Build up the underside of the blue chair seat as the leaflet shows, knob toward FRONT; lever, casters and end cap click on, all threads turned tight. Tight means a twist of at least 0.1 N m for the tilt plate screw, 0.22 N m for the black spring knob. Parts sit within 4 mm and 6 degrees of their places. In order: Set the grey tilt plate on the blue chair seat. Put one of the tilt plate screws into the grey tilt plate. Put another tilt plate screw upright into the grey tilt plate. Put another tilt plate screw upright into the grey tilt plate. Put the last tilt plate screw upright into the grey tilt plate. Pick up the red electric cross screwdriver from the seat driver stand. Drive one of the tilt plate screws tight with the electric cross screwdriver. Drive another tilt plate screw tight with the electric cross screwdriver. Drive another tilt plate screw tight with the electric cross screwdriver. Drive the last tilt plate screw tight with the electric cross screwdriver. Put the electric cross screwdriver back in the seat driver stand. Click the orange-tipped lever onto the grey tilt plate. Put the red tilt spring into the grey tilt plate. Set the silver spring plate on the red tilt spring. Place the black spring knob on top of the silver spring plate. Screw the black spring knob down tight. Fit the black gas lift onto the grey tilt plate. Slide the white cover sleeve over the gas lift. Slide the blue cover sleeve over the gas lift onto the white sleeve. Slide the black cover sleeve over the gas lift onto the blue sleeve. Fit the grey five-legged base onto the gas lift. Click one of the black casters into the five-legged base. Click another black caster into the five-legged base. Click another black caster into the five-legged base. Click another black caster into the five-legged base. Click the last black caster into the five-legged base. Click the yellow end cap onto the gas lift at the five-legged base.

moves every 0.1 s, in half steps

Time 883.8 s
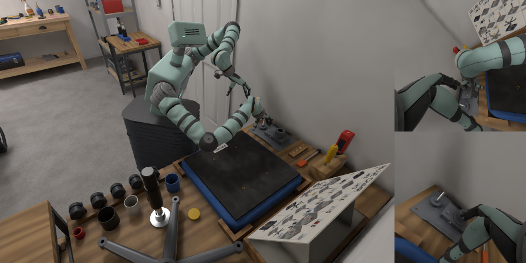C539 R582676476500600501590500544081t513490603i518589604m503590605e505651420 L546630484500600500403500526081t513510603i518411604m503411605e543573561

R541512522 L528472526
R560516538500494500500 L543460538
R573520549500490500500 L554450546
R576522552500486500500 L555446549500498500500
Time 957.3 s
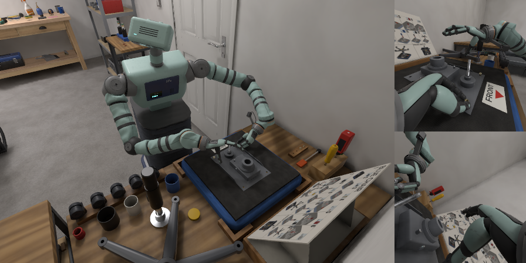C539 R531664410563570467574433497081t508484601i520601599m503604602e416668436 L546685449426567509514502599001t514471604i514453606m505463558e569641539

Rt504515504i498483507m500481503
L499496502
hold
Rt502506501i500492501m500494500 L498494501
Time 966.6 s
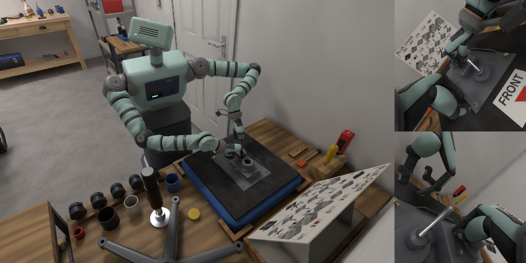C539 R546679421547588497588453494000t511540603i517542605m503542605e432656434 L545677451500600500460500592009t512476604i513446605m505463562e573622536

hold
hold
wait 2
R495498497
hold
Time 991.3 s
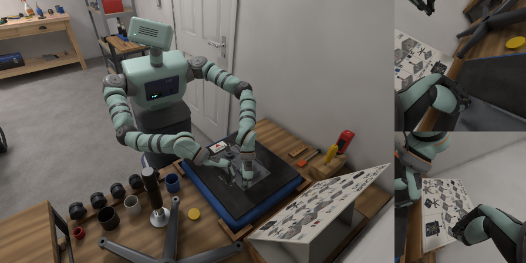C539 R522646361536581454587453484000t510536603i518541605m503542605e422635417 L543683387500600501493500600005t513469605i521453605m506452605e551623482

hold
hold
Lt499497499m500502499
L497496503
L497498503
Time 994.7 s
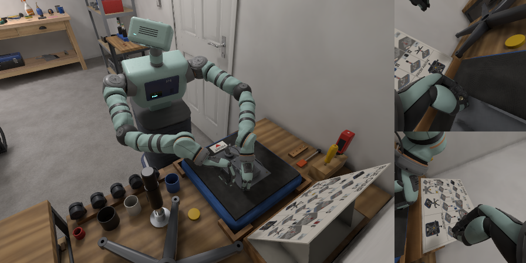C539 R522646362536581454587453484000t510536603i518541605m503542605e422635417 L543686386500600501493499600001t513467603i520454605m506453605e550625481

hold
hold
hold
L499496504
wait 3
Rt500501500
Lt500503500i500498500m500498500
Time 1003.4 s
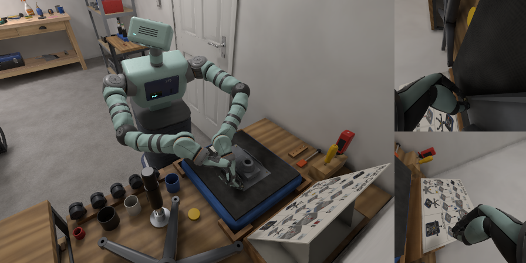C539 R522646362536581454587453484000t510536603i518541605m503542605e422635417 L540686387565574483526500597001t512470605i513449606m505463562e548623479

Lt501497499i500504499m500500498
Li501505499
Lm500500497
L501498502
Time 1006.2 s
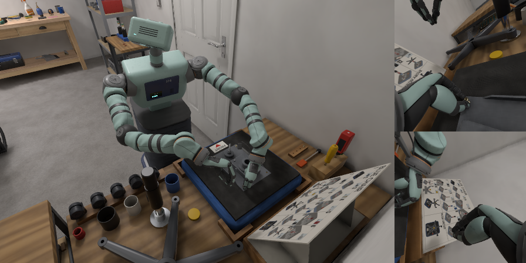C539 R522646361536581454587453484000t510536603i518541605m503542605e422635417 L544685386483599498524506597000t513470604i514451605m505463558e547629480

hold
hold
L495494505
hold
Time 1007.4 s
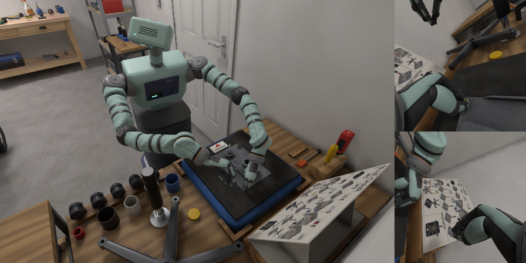C539 R522646361536581454587453484000t510536603i518541605m503542605e422635417 L544685386483599498523506597001t512470605i514450606m505463558e548629481

Lt500501500i500499500
Lt500502500i500498500
Lt500502500i500497500
hold
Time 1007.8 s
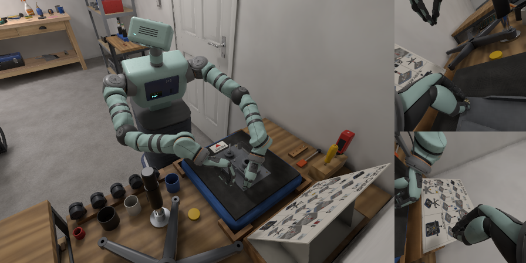C539 R522646361536581454587453484000t510536603i518541605m503542605e422635417 L544685386483599498523506597004t512472605i514449606m505463558e548629481

Lt500502500i500499500m500500501
Lm500500502
Li499500500m500501503
hold
Lm500500502
hold
Lm500499501
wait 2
L497492505
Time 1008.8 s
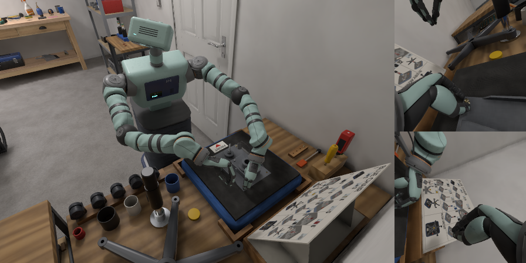C539 R522646361536581454587453484000t510536603i518541605m503542605e422635417 L544685386483599498523506597006t512474605i513447606m506463562e548629481

L497482505
L499468502
L497460503
L497464505
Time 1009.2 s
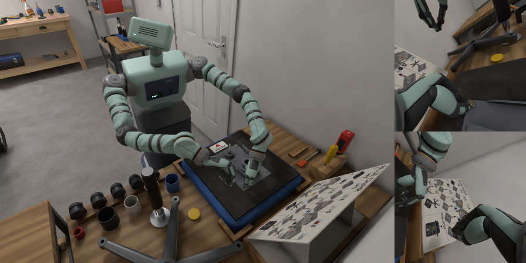C539 R522646361536581454587453484000t510536603i518541605m503542605e422635417 L544679386483599498524506597006t512474605i513447606m506463562e549626481

L499474504
L497484503
hold
hold
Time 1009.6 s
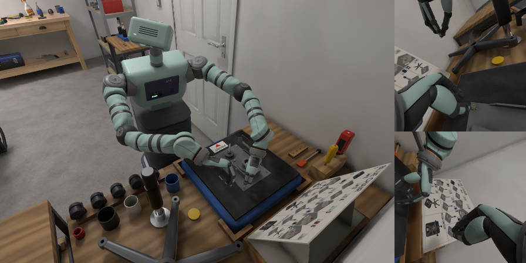C539 R522646361536581454587453484000t510536603i518541605m503542605e422635417 L544676386483599498523506597006t512474605i513447606m506463562e550625482

hold
Lt501501500i500498500m500500501
Lt500509501i500489501m499500510
Lt500522502i502478502m498490528
Lt500531500i504472500m498468539
Lt501528497i507475497m500451530
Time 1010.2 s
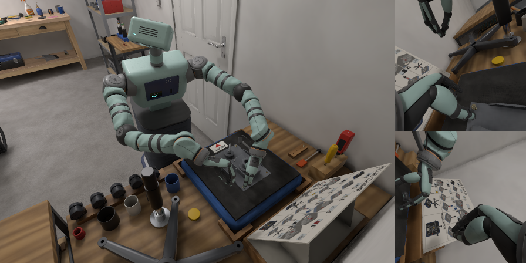C539 R522646361536581454587453484000t510536603i518541605m503542605e422635417 L544676386483599498523506597042t512494607i514426608m504454591e550625482

Lm502461513
Lt500508498m502476502
Lm501490500
hold
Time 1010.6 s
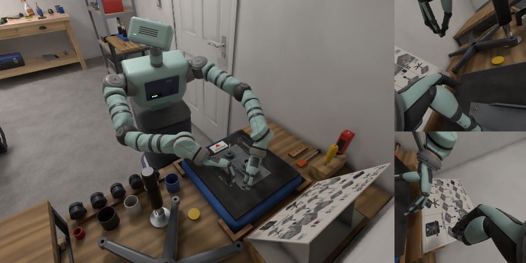C539 R522646361536581454587453484000t510536603i518541605m503542605e422635417 L544676386483599498523506597081t513510603i520412605m505412605e550625482

L508484500498496501500t500494501i500506501m500508500
L525464491495488503500t500489501i500512501m500512500
L548456500493480506500t500486501i500511500m500511500e510482506
L572464522493472506500t500488500m500512500e533482529
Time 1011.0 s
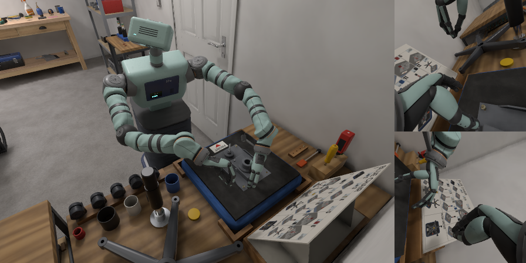C539 R522646361536581454587453484000t510536603i518541605m503542605e422635417 L550671385481598494515509598065t513500605i520424606m505422605e552622483

L584480544495470505500t500488500i500507499m500512500e544488546
L586496560499474502500t500488500i500511500m500512500
L582508567501476502500t500488500i500512500m500512500
L577514570502476501500t500489500i500512500m500512500
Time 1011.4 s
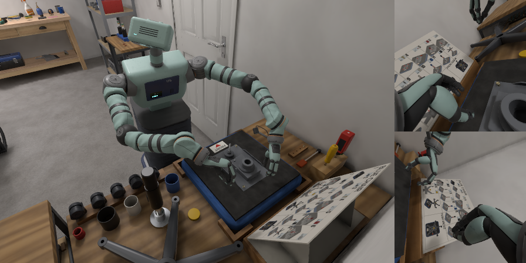C539 R522646362536581454587453484000t510536603i518541605m503542605e422635417 L569670396480597488493511599038t513486605i520435606m505437606e563620497

L575518571504478499500t500490500i500511500m500506500
L573520571504480499500t500497500i500506500m500505500
L572522574504480499500t500497500i500504500e521498548
L572524574504478499500t500498499i500502499m500503499
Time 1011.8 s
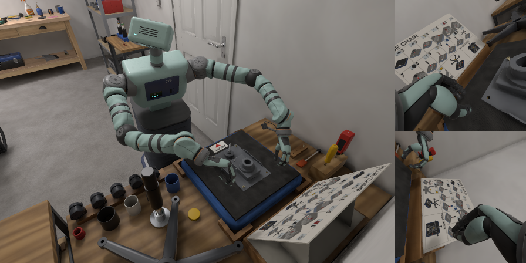C539 R522646362536581454587453484000t510536603i518541605m503542605e422635417 L586675412483598487477509597021t513478605i520444606m505445606e569619510

L569524572506478498500t500498500i500501500m500501500
L569524572507478496500
L569524572507478496500
L569524572505478497500
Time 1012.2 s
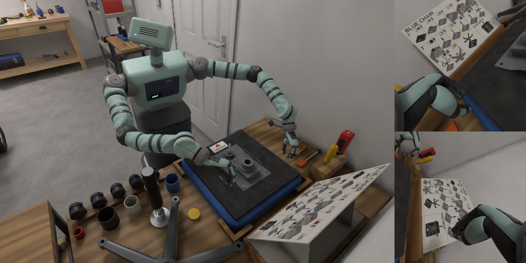C539 R522646362536581454587453484000t510536603i518541605m503542605e422635417 L603682429487598489461505592019t513476605i520445606m505446606e572618521

L569526572507478496500
L571526570509476495500e501504512
Rt500501499 L573524569509474494500e500504506
L573524569508474492500e499512504
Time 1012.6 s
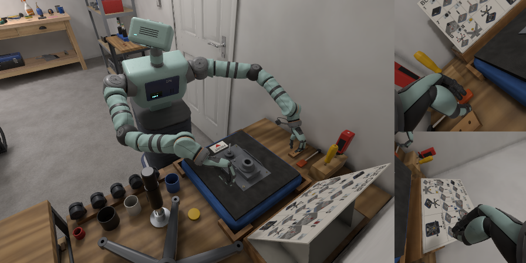C539 R522646362536581454587453484000t510536603i518541605m503542605e422635417 L617688443490599492447502585018t513476605i520445606m505446606e573619526

L572524568508474492500e499518496
L574524565510472491500
L567518556510472491500
L551512542509478494500
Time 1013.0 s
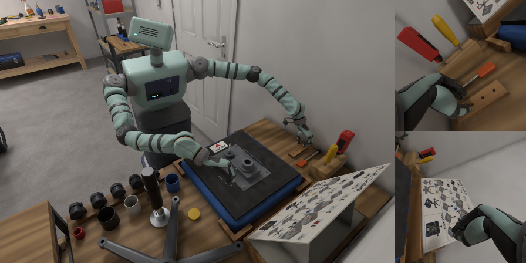C539 R522646362536581454587453484000t510536603i518541605m503542605e422635417 L634694458497600497430500572018t513476605i520445606m505446606e573622526

L530504527505486495500
L509498512
L499496502
Rt500502500
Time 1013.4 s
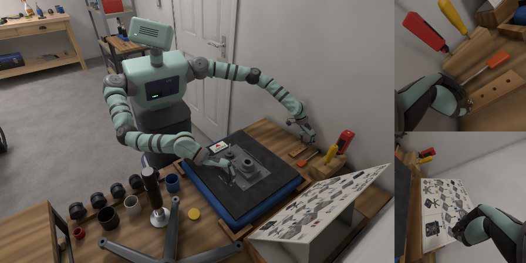C539 R522646362536581454587453484000t510536603i518541605m503542605e422635417 L641696463500600500424500565018t513476605i520445606m505446606e572624524

hold
hold
hold
L494494500
hold
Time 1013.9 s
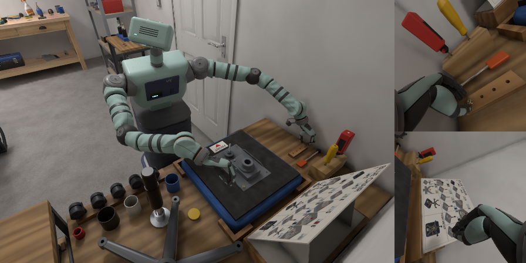C539 R522646362536581454587453484000t510536603i518541605m503542605e422635417 L640696462500600500424500565018t513476605i520445606m505446606e572624524

hold
hold
L496506501
L496514499
L496514499
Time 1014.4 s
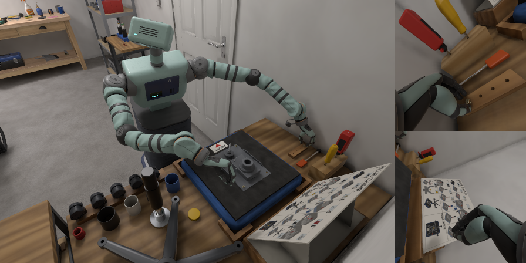C539 R522646362536581454587453484000t510536603i518541605m503542605e422635417 L640698462500600500424500565018t513476605i520445606m505446606e572626523

L496508501500502500500
Rt500501500 L494500502
hold
hold
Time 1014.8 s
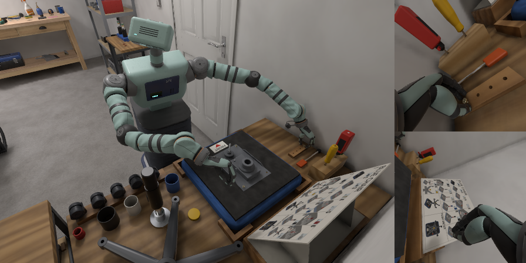C539 R522646362536581454587453484000t510536603i518541605m503542605e422635417 L640700462500600500425500566018t513476605i520445606m505446606e571627522

hold
Lt500494500i500506500m500506500
hold
Lt500494500i500506500m500506500
Lt500494500i500506500m500506500
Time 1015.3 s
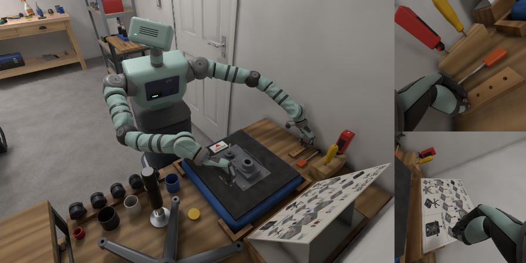C539 R522646362536581454587453484000t510536603i518541605m503542605e422635417 L640700462500600500425500566008t513471605i520451606m505451606e571627522

Lt500495500i500506500m500506500
Lt500498499m500502499
Lt500496498i499502498m500502498
hold
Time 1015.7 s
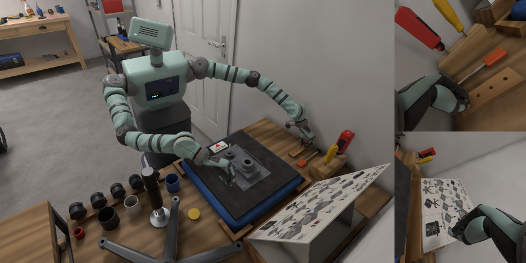C539 R522646362536581454587453484000t510536603i518541605m503542605e422635417 L640699462500600500425500566004t513471605i520455606m505454606e571627522

Li500500499
Lm500501499
hold
hold
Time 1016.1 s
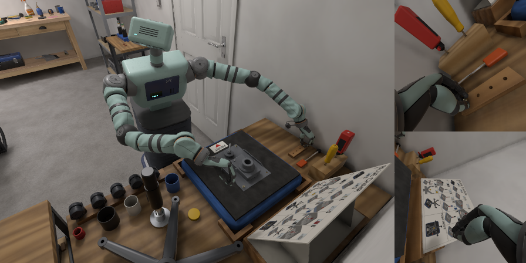C539 R522646362536581454587453484000t510536603i518541605m503542605e422635417 L640700462500600500425500566004t513470605i520453606m505453605e571627522

hold
hold
L495490503
L495486503500498500500
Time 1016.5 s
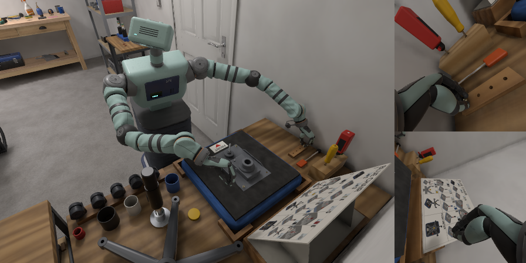C539 R522646362536581454587453484000t510536603i518541605m503542605e422635417 L640699462500600500425500566004t513469604i521453606m505453605e572627523

L495478503
L494470502
L489460497499502498500
L478454489498504501500
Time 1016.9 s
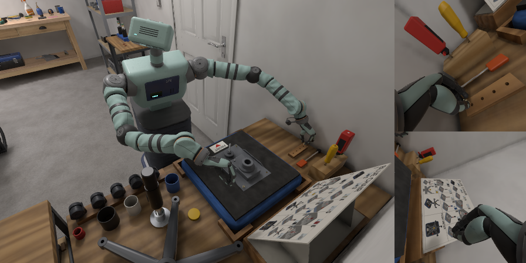C539 R522646362536581454587453484000t510536603i518541605m503542605e422635417 L639693462500600500425500566004t513469604i521453606m505453605e573622525

L455452471497514503500
L434456454497522503500e500466506
L423458444494526502500
L419460439494528502500
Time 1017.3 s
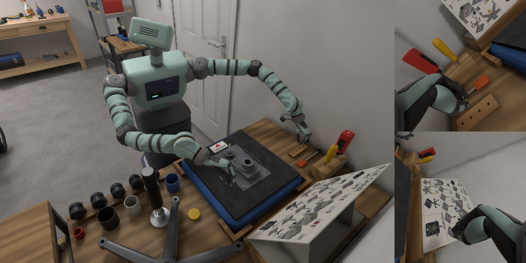C539 R522646362536581454587453484000t510536603i518541605m503542605e422635417 L625684451499600497437502578004t513469604i521453606m505453605e573614528

L418464435497530503500
L420468433496530501500
L417474431496532501500
L417478431498534501500
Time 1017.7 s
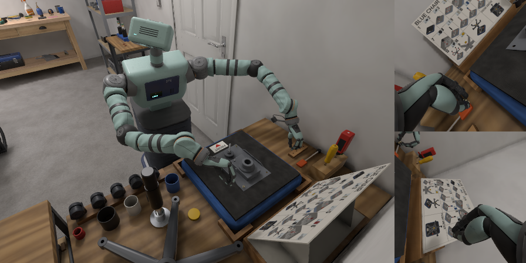C539 R522646362536581454587453484000t510536603i518541605m503542605e422635417 L608678435497600495458503590004t513469604i521453606m505453605e573613525

L416486434499536498500e491508453
L414494434501534498500
L412500437501530498500t501496499i499503499
L412506437501526498500
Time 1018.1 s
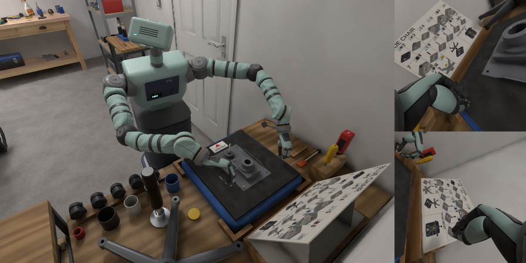C539 R522646362536581454587453484000t510536603i518541605m503542605e422635417 L590678420498600497481503598004t513469605i520453605m505453605e571615515

L412510437503522497500
L417508438503516497500
L438506453503510497500
L457502470501506498500e481504460
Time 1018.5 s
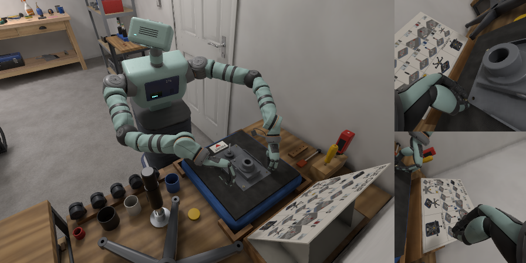C539 R522646361536581454587453484000t510536603i518541605m503542605e422635417 L575681408500600500492500600004t513469605i520453605m505453605e566618503

L478498487
hold
hold
hold
hold
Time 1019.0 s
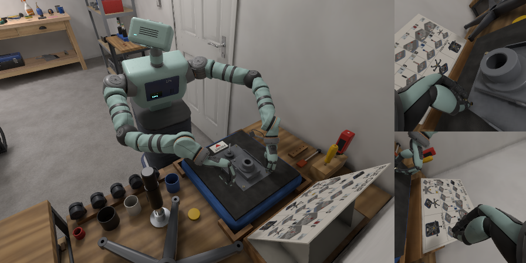C539 R522646362536581454587453484000t510536603i518541605m503542605e422635417 L573681406500600500493500600004t513469605i520453605m505453605e565617501

hold
hold
Rt499501499 L499496502
hold
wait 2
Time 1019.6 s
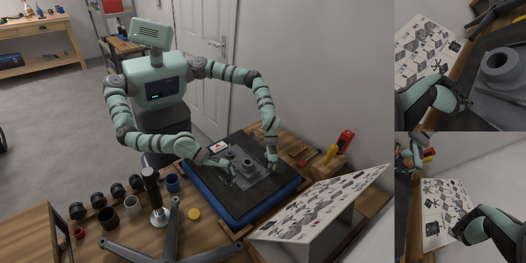C539 R522646362536581454587453484000t510536603i518541605m503542605e422635417 L573681406500600500493500600004t513469605i520453605m505453605e565617501

L496502501
L496506501
L498506501
L496504501
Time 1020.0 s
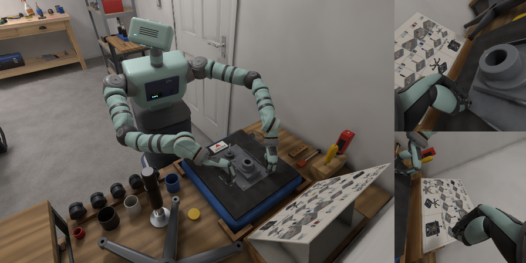C539 R522646362536581454587453484000t510536603i518541605m503542605e422635417 L573683406500600500493500600004t513469605i520453605m505453605e565618500

hold
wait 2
L499496502
L499498502
L498500501
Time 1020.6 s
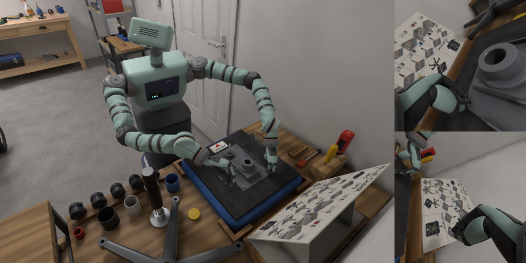C539 R522646362536581454587453484000t510536603i518541605m503542605e422635417 L573683406500600500493500600004t513469605i520453605m505453605e565619500

L498500501
L497500503
L497500503
L499500502
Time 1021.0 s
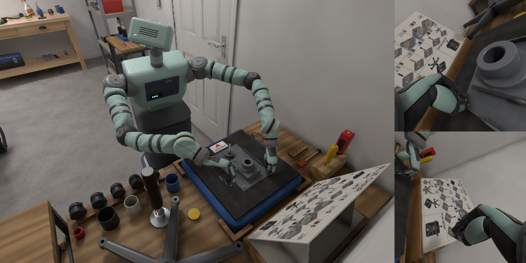C539 R522646362536581454587453484000t510536603i518541605m503542605e422635417 L573684406500600500493500600004t513469605i520453605m505453605e565619500

L496500501
L496500501
hold
hold
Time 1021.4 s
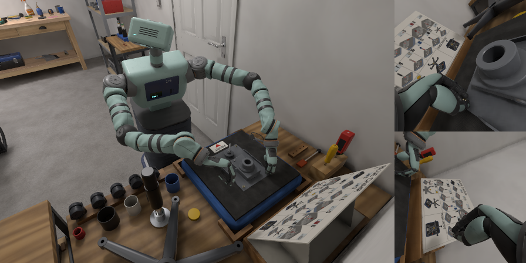C539 R522646362536581454587453484000t510536603i518541605m503542605e422635417 L573685406500600500493500600004t513469605i520453605m505453605e565619500

hold
L499500502
hold
hold
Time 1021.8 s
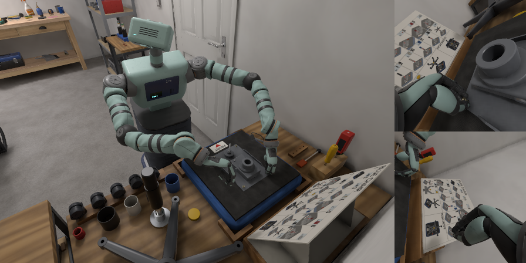C539 R522646362536581454587453484000t510536603i518541605m503542605e422635417 L573685406500600500493500600004t513469605i520453605m505453605e565620500

hold
Lt500498500i500501500m500501500
Lt500501500i500501500m500501500
Li500499500m500499500
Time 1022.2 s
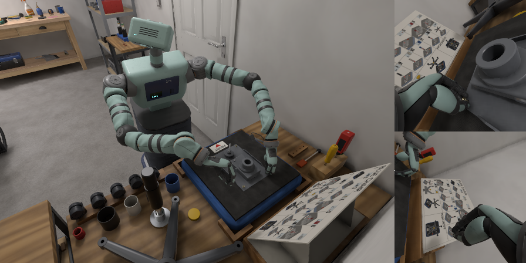C539 R522646362536581454587453484000t510536603i518541605m503542605e422635417 L573685406500600500493500600005t513470605i521453606m505453605e565620500

Lt500502500i500498500m500498500
Lt500502500i500497500m500497500
Lt500503500i500497500m500496500
Li500496500m500496500
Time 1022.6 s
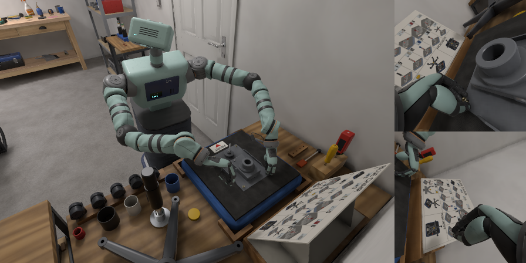C539 R522646362536581454587453484000t510536603i518541605m503542605e422635417 L573685406500600500493500600010t513473605i521450606m505450605e565620500

hold
Li500499500
hold
hold
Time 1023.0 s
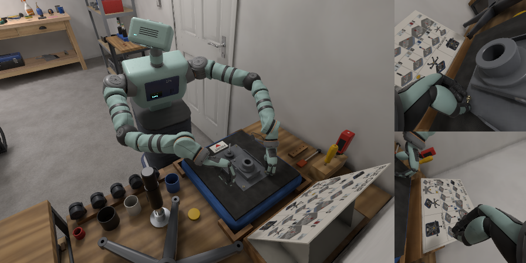C539 R522646362536581454587453484000t510536603i518541605m503542605e422635417 L573685406500600500493500600014t513474605i521448606m505448605e565620500

hold
L497490503
L497482503
L496468501
L496458501
